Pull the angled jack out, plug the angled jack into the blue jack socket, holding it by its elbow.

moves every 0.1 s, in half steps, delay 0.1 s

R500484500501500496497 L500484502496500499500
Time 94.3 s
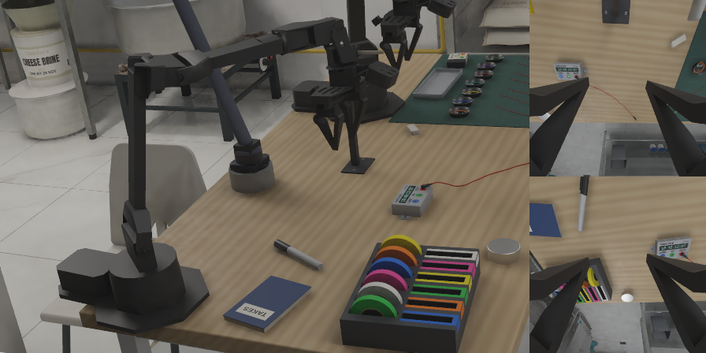C524 R514659630499600500550501587066 L553649696500600501550499587066

R509488506502496492500
R522494518502488490492
R548506537504472483500
R578522557504456476492
R605536574505446470500
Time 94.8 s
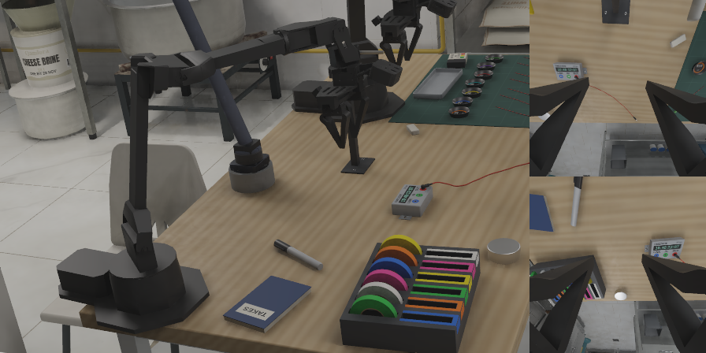C524 R520661634505600501539497592048 L553649696500600501550499587066

R623544585504440468491
R630556591504436466500
R629566595505436464493
R619574586507436465500
R604578572506440467495
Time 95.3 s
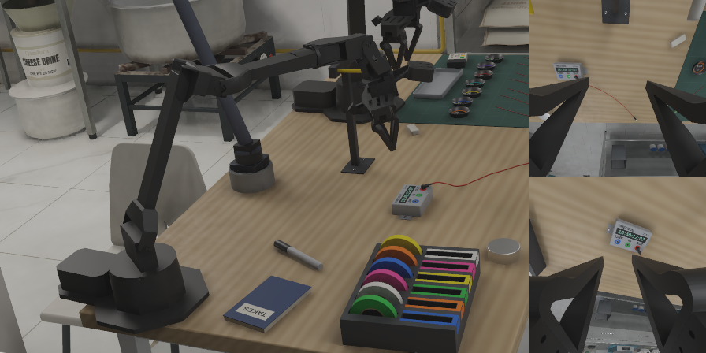C524 R543674650522597509495492600032 L553649696500600501550499587066

R582580550505448470500
R558580533504458476500
R537566518503470480500
R519552505503480486500
R510532501502488490500
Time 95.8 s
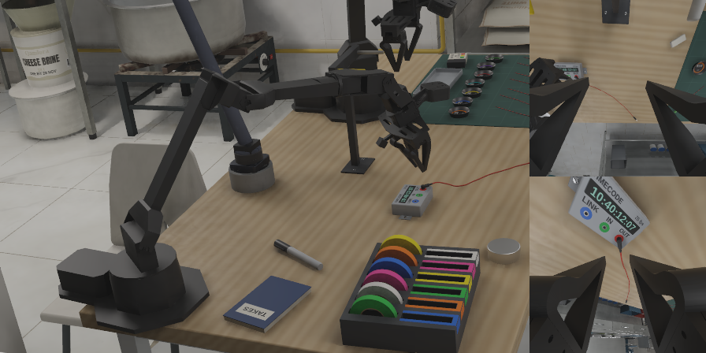C524 R554691656532593519465493593028 L553649696500600501550499587066

R507518498
hold
R504500499
hold
hold
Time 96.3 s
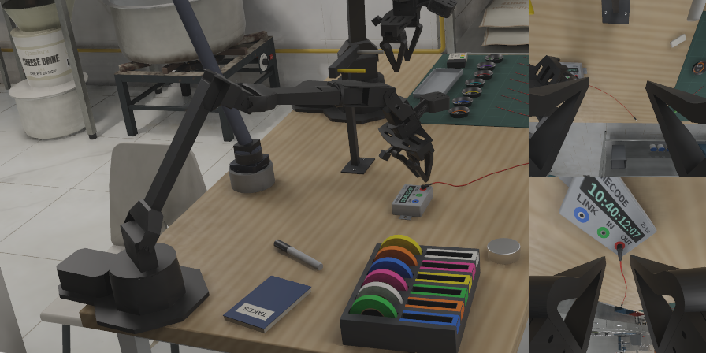C524 R554694656533592520463493592028 L553649696500600501550499587066

R504492501502500499494
R507492506
R510496511503498497500
R512500511
R512504511503498497500
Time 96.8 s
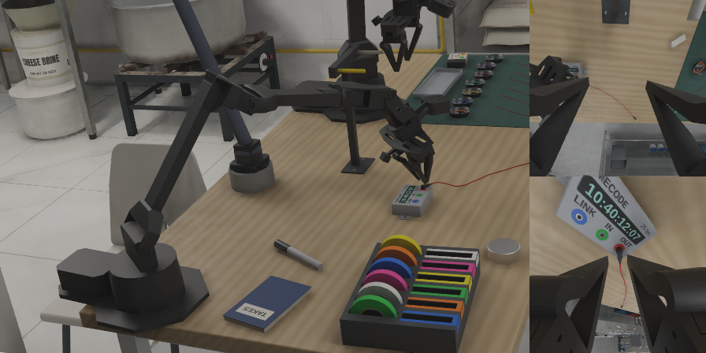C524 R554696656532593520462493592022 L553649696500600501550499587066

R508508508
R504508507502500499500
hold
R501498504
hold
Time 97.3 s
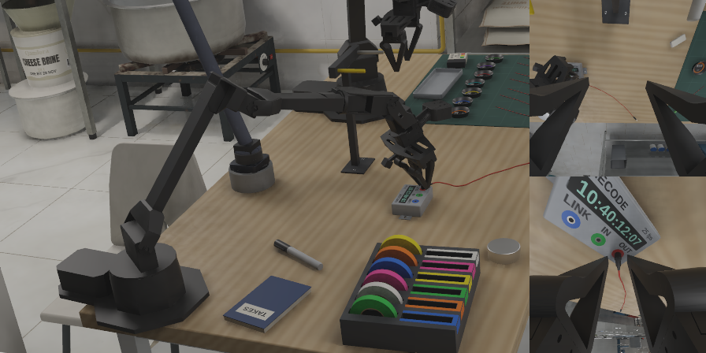C524 R555699657532593521462492592022 L553649696500600501550499587066

hold
R505476503503500495493
R507464506504500493478
R507462504
R507460504
hold
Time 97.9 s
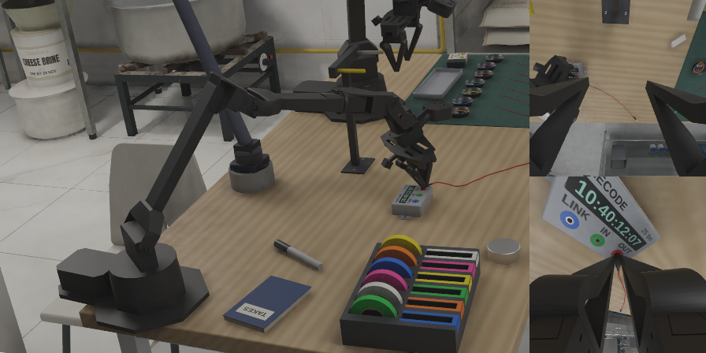C524 R555699657532592521462492592007 L553649696500600501550499587066

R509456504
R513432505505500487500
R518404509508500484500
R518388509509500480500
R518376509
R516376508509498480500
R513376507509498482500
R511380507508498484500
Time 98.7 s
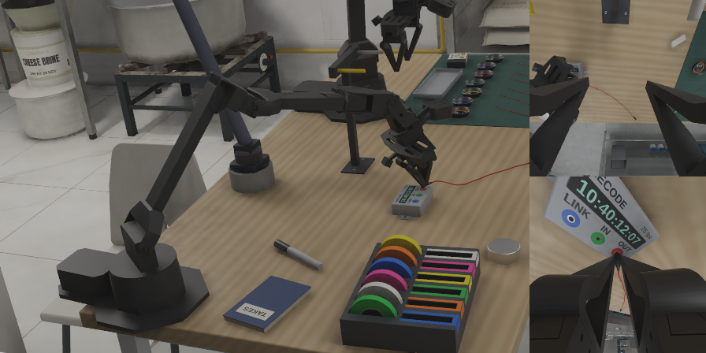C524 R555696657532592521462492592007 L553649696500600501550499587066

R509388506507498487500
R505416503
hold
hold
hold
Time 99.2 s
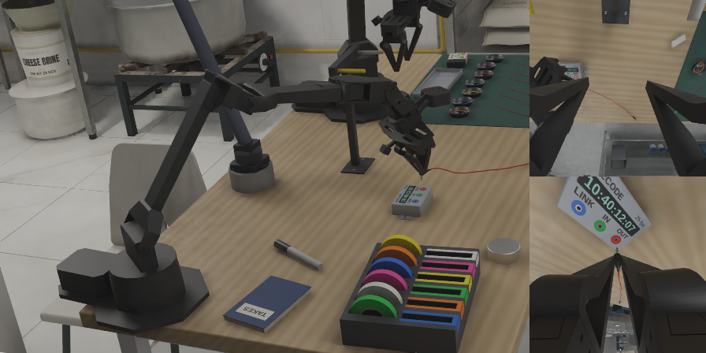C524 R555691657532592522461492592007 L553649696500600501550499587066

hold
hold
hold
R503440488
R497442472505502489500
